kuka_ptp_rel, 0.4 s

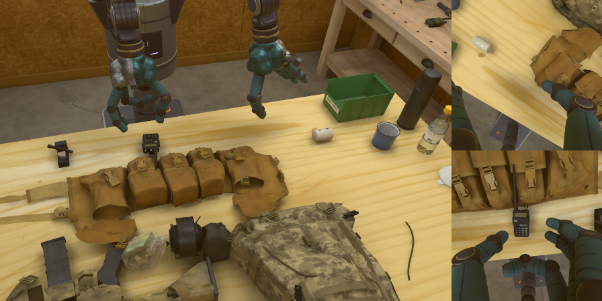R joints -33 47 -35 104 10 25 97, 739 -115 139, 21 2 -98, -14 -99 -5, 94, tips 0 -63 232, 37 60 235, 0 60 234, -37 -34 165. L joints -24 51 -44 82 10 41 111, 854 318 212, 21 14 -97, 55 -84 0, 190, tips 0 54 232, 37 -171 200, 0 -164 206, -37 -171 200. Torso joints 222. Camera 1791 -217 1036, -65 27 -71, 31 95 7

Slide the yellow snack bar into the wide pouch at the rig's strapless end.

R: PTP_REL {A1 -0.04, A2 2.48, A3 1.04, A4 0.26, A5 1.07, A6 -2.37, A7 0.63}
R: GRIP(93.8)
L: PTP_REL {A1 2.05, A2 -6.76, A3 2.00, A4 6.41, A5 -1.97, A6 -1.72, A7 -9.77}
L: GRIP(189.5)
